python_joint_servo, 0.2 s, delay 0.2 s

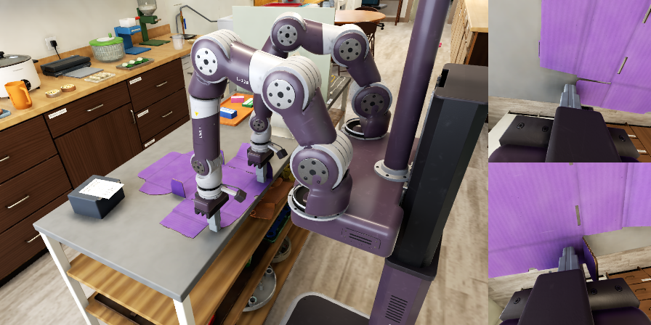R joints -22 28 37 105 -1 10 22, 352 -71 15, 0 0 -100, 1 -100 0, 0. L joints 3 26 36 111 -3 6 0, 351 207 18, 0 0 -100, 1 -100 0, 0. Torso joints 760. Base. Camera -114 739 673, 47 -71 -53, -85 -53 -5
right.servo_j([-0.384, 0.487, 0.645, 1.835, -0.010, 0.176, 0.388])
right.gripper.move(0.000)
left.servo_j([0.054, 0.457, 0.636, 1.942, -0.053, 0.103, 0.007])
left.gripper.move(0.000)
torso.move(0.760)
base.move(0.000, 0.000, 0.000)

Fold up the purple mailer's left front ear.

right.servo_j([-0.383, 0.497, 0.645, 1.827, 0.013, 0.176, 0.362])
left.servo_j([-0.012, 0.356, 0.588, 2.003, -0.004, 0.194, 0.023])
